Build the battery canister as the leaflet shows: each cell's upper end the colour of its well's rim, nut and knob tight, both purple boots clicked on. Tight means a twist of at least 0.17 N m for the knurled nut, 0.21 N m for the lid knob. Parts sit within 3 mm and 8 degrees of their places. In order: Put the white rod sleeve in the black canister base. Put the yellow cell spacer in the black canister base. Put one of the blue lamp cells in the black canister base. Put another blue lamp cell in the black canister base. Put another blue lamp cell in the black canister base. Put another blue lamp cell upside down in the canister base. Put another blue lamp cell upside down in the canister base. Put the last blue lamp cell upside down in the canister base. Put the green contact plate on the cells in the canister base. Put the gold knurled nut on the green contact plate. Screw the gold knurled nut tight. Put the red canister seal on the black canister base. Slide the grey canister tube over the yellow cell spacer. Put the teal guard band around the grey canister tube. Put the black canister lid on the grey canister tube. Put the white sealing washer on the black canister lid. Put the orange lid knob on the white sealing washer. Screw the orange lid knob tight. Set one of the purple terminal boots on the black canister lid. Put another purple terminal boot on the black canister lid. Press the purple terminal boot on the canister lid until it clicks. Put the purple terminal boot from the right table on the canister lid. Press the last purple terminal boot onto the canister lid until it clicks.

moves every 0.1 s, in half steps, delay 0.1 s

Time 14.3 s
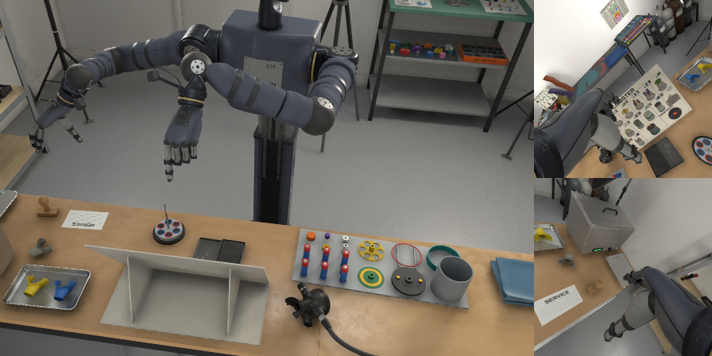C541 R350721533500600500409500458096t515488623i521606624m504606625r487607622l472604602e375698621 L453681467500600500526500597072t515512623i515395624m506456575r490460568l479462563e535664493

Ll500500498
hold
Ll500500498
hold
Ll500499499
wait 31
L521514503t500498501i500506502e529494493
L546530507500498503500t500490502i500516502e565490485
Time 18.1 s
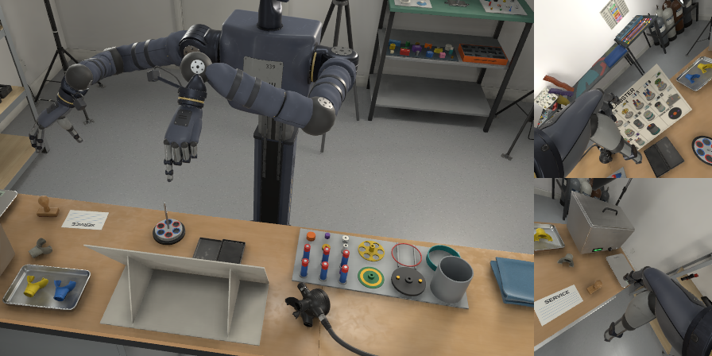C541 R350721533500600500409500458096t515488623i521606624m504606625r487607622l472604602e375698621 L454681468500600500526500596072t515512623i515395624m506456575r490460566l478461560e535664493

L569544508501496507500t500488501i500516501e586506482
L583554509503496506500t500487501i500511500e591528485
L589558509503498506500i500509499e591542491
L586558512503498506500i500512500e594546497
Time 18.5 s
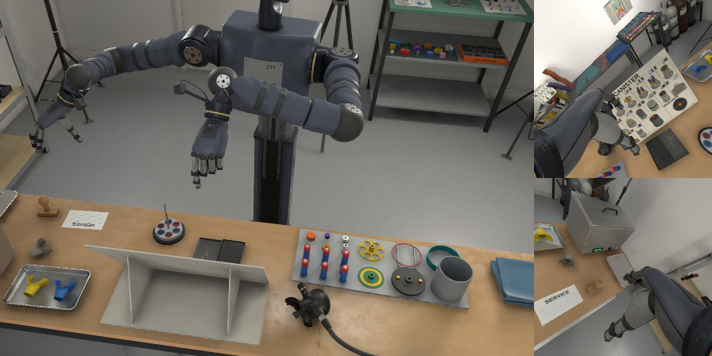C541 R351721533500600500409500458096t515488623i521606624m504606625r487607622l472604602e375698621 L470692469496600500524501597049t515498627i515412625m506456575r490460566l478461560e552666490

L583556512501496504500t500497498i500512500e593542505
L584558510501496504500t500493499i500512500
L586558512501496504500t500490500i500511500
L587558511503496506500t500489500i500505500
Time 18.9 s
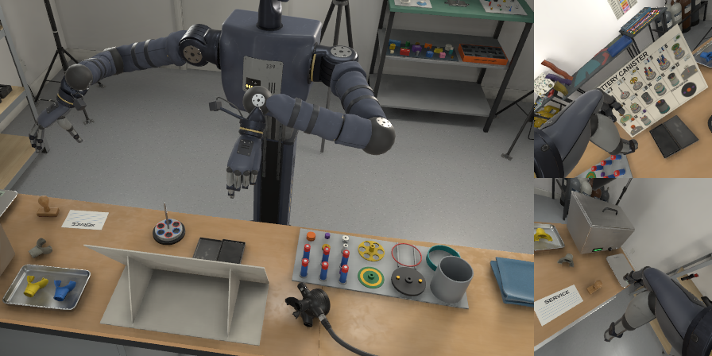C541 R350721533500600500409500458096t515488623i521606624m504606625r487607622l472604602e375698621 L488705472492600500521501598035t515492624i515427625m506456575r490460566l478461560e574676491

L587558511503496506500t500489500i500504500
L584558510501496504500t500490500
L584558510501496504500i500501500
L584558510501498504500t500492498i501511497m500500498r500500499l501500499
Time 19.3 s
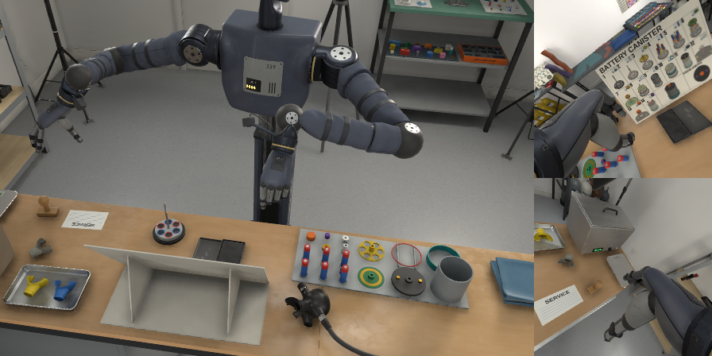C541 R350721533500600500409500458096t515488623i521606624m504606625r487607622l472604602e375698621 L507718474487599501518501598020t515479625i515432625m506456575r490460566l478461560e595684499

L586558512501498504500t500498500i500501500m500500499r500500501l501500500
L586558512503496506500t500493499i500506499r500500499
L586558512503496506500t501483496i502514496m500500498r500500498l500500498
L584558510501496504500t500498500i499500500m500500501r500500501l500501500
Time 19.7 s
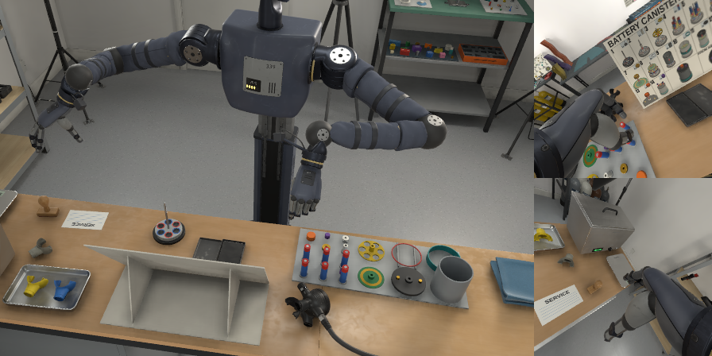C541 R350721533500600500409500458096t515488623i521606624m504606625r487607622l472604602e375698621 L526731476483599502515501599011t515473624i516437625m506456573r490460566l479461560e616688514

L584558510501496504500t500504501i499492501r500500501
L586558512503496506500i498487503l500500501
L586558512501496507500t499505501i499494501
L584558510500496506500
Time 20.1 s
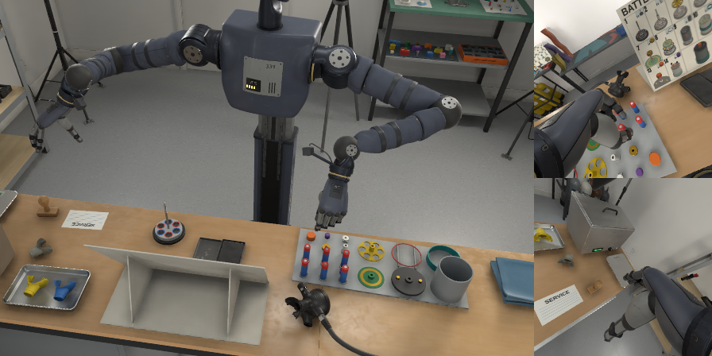C541 R350721533500600500409500458096t515488623i521606624m504606625r487607622l472604602e375698621 L545744479479598503513500599013t515473624i515434625m506456574r490460566l479461559e631684532

L584558510501496504500
L582554510501496504500
L565544509501496504500
L544530507500498503500
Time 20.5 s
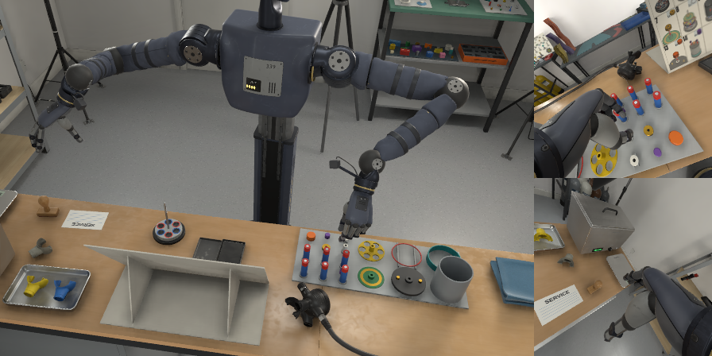C541 R350721533500600500409500458096t515488623i521606624m504606625r487607622l472604602e375698621 L563757481476597502510500600014t515474624i515433625m506456574r490460566l478461559e637676545

L522516504
L506504500
hold
hold
hold
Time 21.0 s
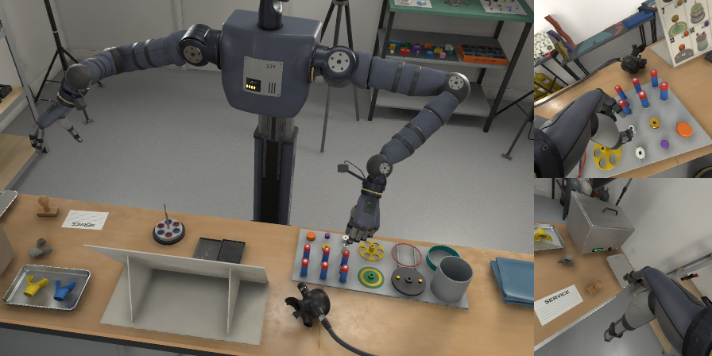C541 R350721533500600500409500458096t515488623i521606624m504606625r487607622l472604602e375698621 L567760481475597502509500600014t515474624i515433625m506456574r490460566l478461559e638674547

L500520500501500501500
L501540501
L501546501
L501538501t500495500i500503500
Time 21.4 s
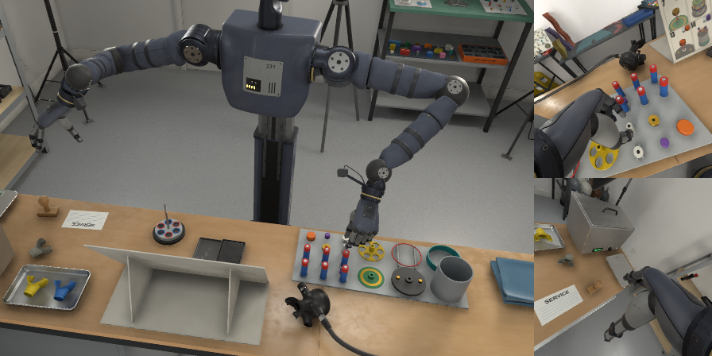C541 R350721533500600500409500458096t515488623i521606624m504606625r487607622l472604602e375698621 L567765482474597503509499600014t515474624i515433625m506456574r490460566l478461559e638676546

L501524501i500504500
L500512500t500495500i500504500
Lt500496500i500504500
Lt500496500i500504500
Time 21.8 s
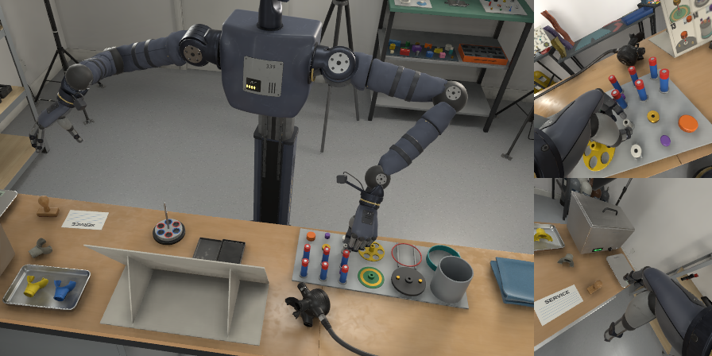C541 R350721533500600500409500458096t515488623i521606624m504606625r487607622l472604602e375698621 L568770482474597503509500600007t515469624i515437625m506456574r490460566l478461559e637679544

Lt500496500i500504500
Lt500496500i500505500
Lt500499500i500501500
Lt501494498i501506498m500500499r500500499l500500499
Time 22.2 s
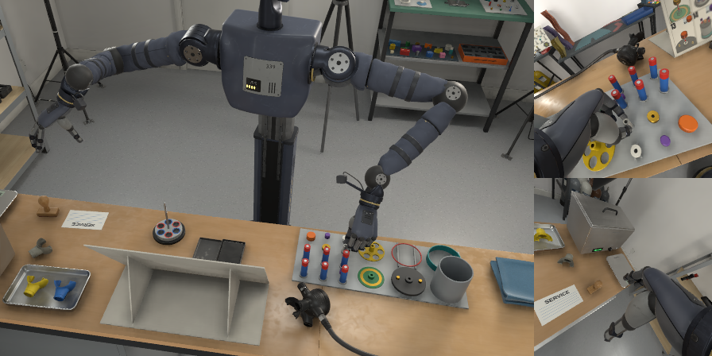C541 R350721533500600500409500458096t515488623i521606624m504606625r487607622l472604602e375698621 L568770482474597503509500600003t515466625i516440626m506456574r490460566l478461559e637679544

Lt501490496i502510496m500500497r500500497l501500497
Lt501487496i502512496
L499496501t501487496i502512496m500500497r500500497
L493476501m500500497r500500497l501499498
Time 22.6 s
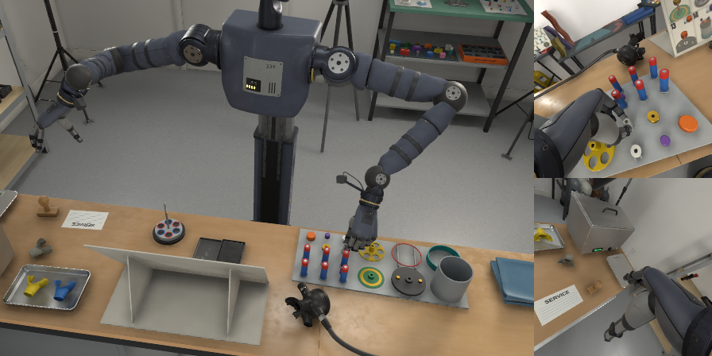C541 R350721533500600500409500458096t515488623i521606624m504606625r487607622l472604602e375698621 L567770482474597503509500600001t515465624i516442625m506456572r490460563l479461557e637679544

L480454502m500500497l501499498
L446456505500504500500m500500497r500500497l500500498
L412470512500508500500m500500497r500500497l500500498
L396476510500508500500
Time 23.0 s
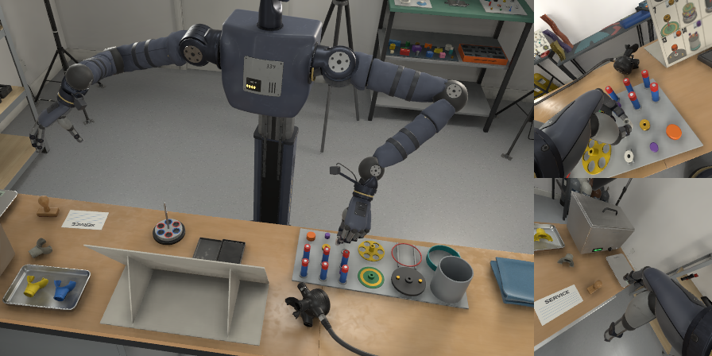C541 R350721533500600500409500458096t515488623i521606624m504606625r487607622l472604602e375698621 L559762483474596503511500599001t515465624i516442625m506456568r490460560l479460554e637678544

L395478508500508500500t502487496m500500497r500499497l500499498e466548441
L395478511500508500500i502513495m500500497l500499498e458548435
L396478513500508500500e451548434
L397478514500508500500m500499497r500499499l500499499e439548431
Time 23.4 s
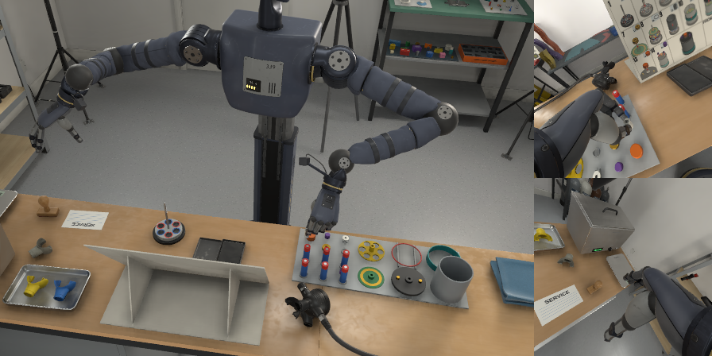C541 R350721533500600500409500458096t515488623i521606624m504606625r487607622l472604602e375698621 L535757485474597505517500598001t515465624i516442625m506456565r490459557l478459552e629689531

L396478513500508500500e432548432
L396478510500508500500e422544433
L396478510500508500500t501486495r499499499e414538434
L396478510499508501500e408534440
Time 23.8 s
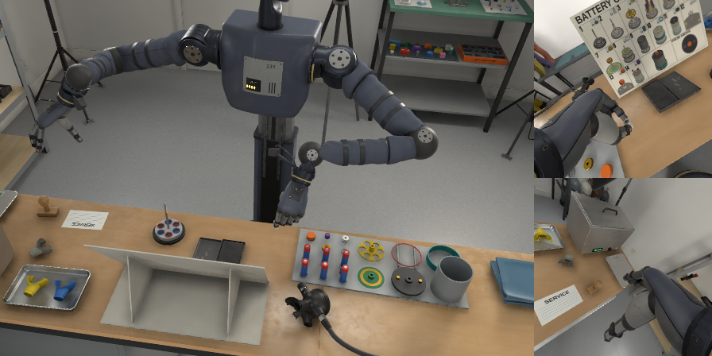C541 R350721533500600500409500458096t515488623i521606624m504606625r487607622l472604602e375698621 L512752488475597506523500597001t515465624i516442625m507455563r490458556l478459551e614699516

L397478511499508501500e401528446
L396476513500508500500e399520450
L397476511500506500500e395514457
L397478511500506500500e396510464
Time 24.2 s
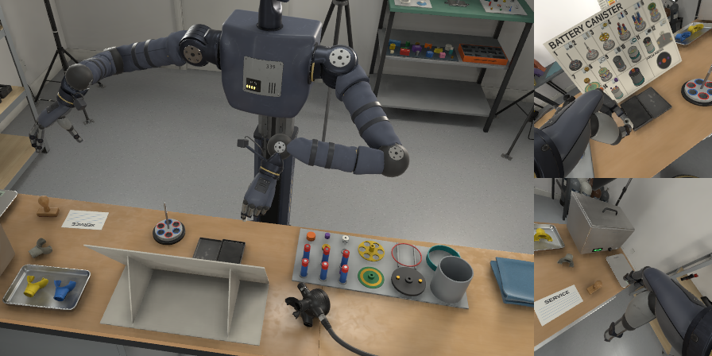C541 R350721533500600500409500458096t515488623i521606624m504606625r487607622l472604602e375698621 L489747491475597508529500596001t515464624i516442625m507455562r490458556l478458551e592705504

L397478511500508500500e394504471
L397476511499508501500e395500479
L396476513499508501500e396496486
L397478511499508501500e396490491
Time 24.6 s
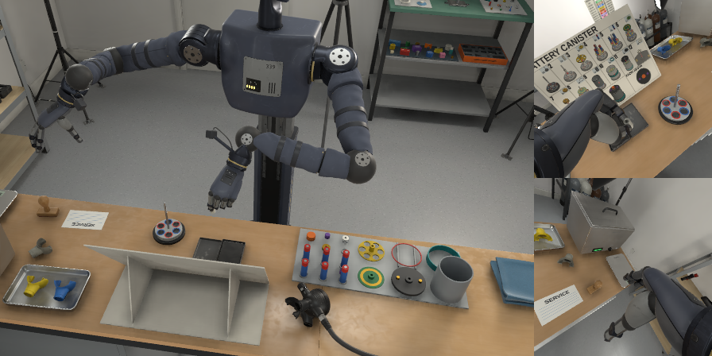C541 R350721533500600500409500458096t515488623i521606624m504606625r487607622l472604602e375698621 L466742494475597509535500594001t515464624i516442625m507455562r490458556l478458551e569706497

L397478511500508500500
L397476511500508500500
L403478512499506501500
L422482508499506501500
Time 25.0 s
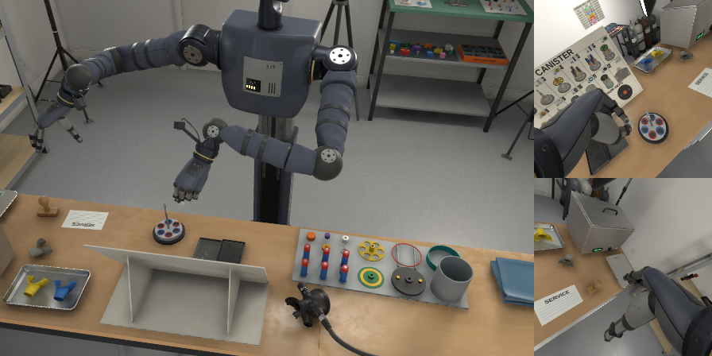C541 R350721533500600500409500458096t515488623i521606624m504606625r487607622l472604602e375698621 L443737496477597511540500591001t515464624i516442625m507455562r490458556l478458551e545704497

L446486505e453484507
L474492501
hold
hold
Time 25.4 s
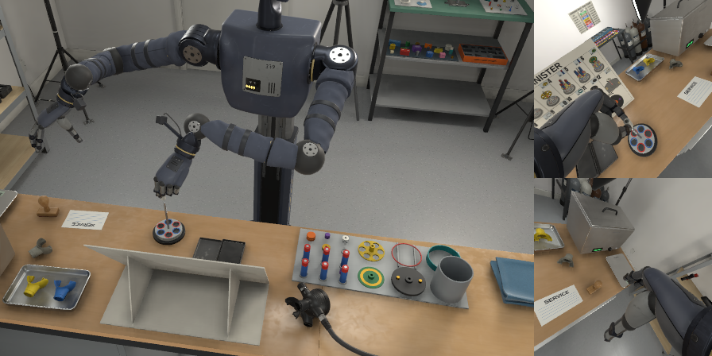C541 R350721533500600500409500458096t515488623i521606624m504606625r487607622l472604602e375698621 L432735498477597511542500591001t515464624i516442625m507455562r490458556l478458551e533701499

hold
hold
hold
L501502501
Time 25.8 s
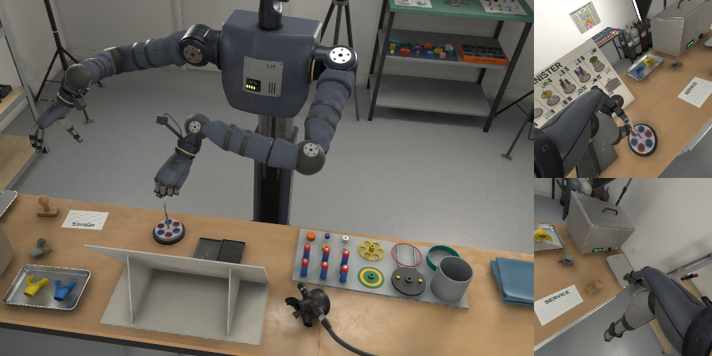C541 R350721533500600500409500458096t515488623i521606624m504606625r487607622l472604602e375698621 L433735498476597511542500591001t515464624i516442625m507455562r490458556l478458551e534701499

L501506501
L503510500
L503512500501502501500
L501510499
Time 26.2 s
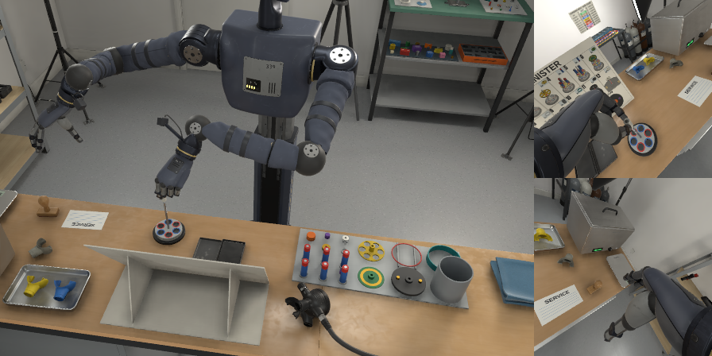C541 R350721533500600500409500458096t515488623i521606624m504606625r487607622l472604602e375698621 L433736498476597511542500591001t515464624i516442625m507455562r490458556l478458551e534702499

L500510500500500500500
L500510500
L500510500
L500508500
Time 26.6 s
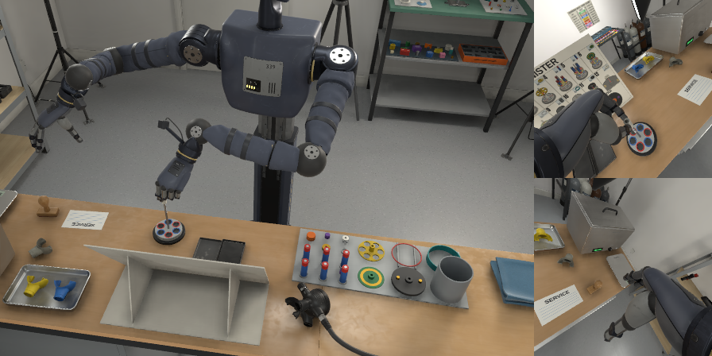C541 R350721533500600500409500458096t515488623i521606624m504606625r487607622l472604602e375698621 L433739498476596511543500590001t515464624i516442625m507455562r490458556l478458551e535703500

L501504501
hold
hold
hold
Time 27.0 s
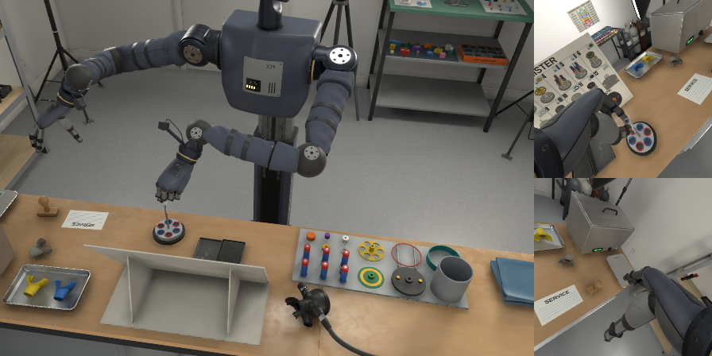C541 R350721533500600500409500458096t515488623i521606624m504606625r487607622l472604602e375698621 L433740498476596511543500590001t515464624i516442625m507455562r490458556l478458551e535704500

L500520500
L500542500
L501550499
L501550499e504518507
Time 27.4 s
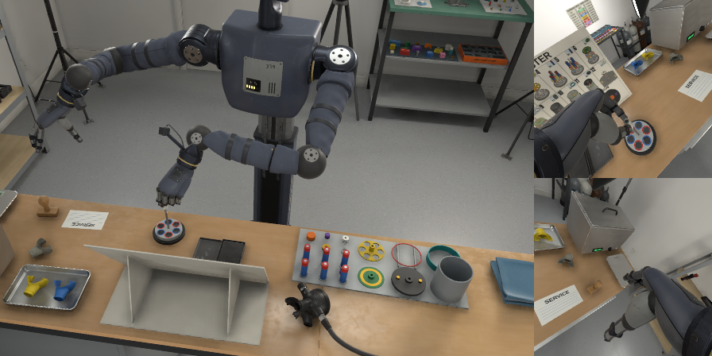C541 R350721533500600500409500458096t515488623i521606624m504606625r487607622l472604602e375698621 L433746498476596511543500590001t515465624i516442625m507455562r490458556l478458551e535706501

L500552500
L500552500
L500552500
L500550500
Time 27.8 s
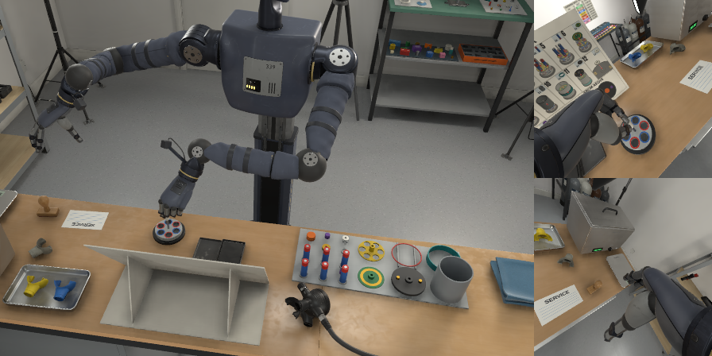C541 R350721533500600500409500458096t515488623i521606624m504606625r487607622l472604602e375698621 L433757498476596511543500590001t515465624i516442625m507455562r490458556l478458551e536711503

L501542499
L500530500t501490497i501509497r500499500
L500516500t500497499i500503499r500499500
Lt500501500i500499500r500501500
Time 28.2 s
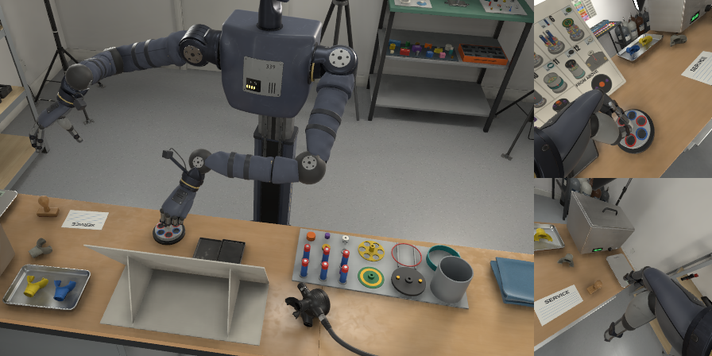C541 R350721533500600500409500458096t515488623i521606624m504606625r487607622l472604602e375698621 L433765498476596511543500590002t515465624i516442625m507455562r490457556l478458551e536715506

Lt500502500i500498500r500501500
Lt500503500i500497500
Lt500504500i499496500
Lt500504500i499496500m500501505r500500503l500501501
